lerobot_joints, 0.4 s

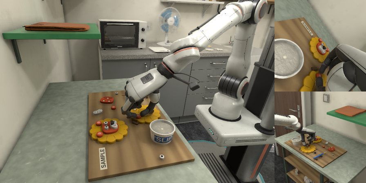R joints -30 2 112 -49 41 25, 590 216 27, 9 -24 -97, 97 26 2, 4, tips 24 48 155, 25 83 157, 9 63 96, -14 58 85, -30 57 78. Torso joints 327. Base. Camera 664 759 391, -11 -90 -43, -99 11 4
{"j1.pos": -30.1, "j2.pos": 2.5, "j3.pos": 112.4, "j4.pos": -48.6, "j5.pos": 41.2, "j6.pos": 25.3, "grip.pos": 3, "thumb_x.pos": 24.3, "thumb_y.pos": 47.8, "thumb_z.pos": 154.9, "index_x.pos": 25.4, "index_y.pos": 83.0, "index_z.pos": 156.9, "middle_x.pos": 9.2, "middle_y.pos": 62.6, "middle_z.pos": 95.9, "ring_x.pos": -13.8, "ring_y.pos": 58.5, "ring_z.pos": 85.2, "little_x.pos": -30.2, "little_y.pos": 56.8, "little_z.pos": 77.6, "t1.pos": 326.5, "forward.pos": 0.0, "left.pos": 0.0, "turn_left.pos": 0.0}

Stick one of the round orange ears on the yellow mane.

{"j1.pos": -30.1, "j2.pos": 2.6, "j3.pos": 112.4, "j4.pos": -48.7, "j5.pos": 41.2, "j6.pos": 25.4, "grip.pos": 5, "thumb_x.pos": 24.2, "thumb_y.pos": 45.2, "thumb_z.pos": 155.0, "index_x.pos": 25.4, "index_y.pos": 84.4, "index_z.pos": 156.8, "middle_x.pos": 9.2, "middle_y.pos": 62.7, "middle_z.pos": 96.3, "ring_x.pos": -14.0, "ring_y.pos": 58.9, "ring_z.pos": 84.7, "little_x.pos": -29.8, "little_y.pos": 57.1, "little_z.pos": 77.4, "t1.pos": 326.4, "forward.pos": 0.0, "left.pos": 0.0, "turn_left.pos": 0.0}
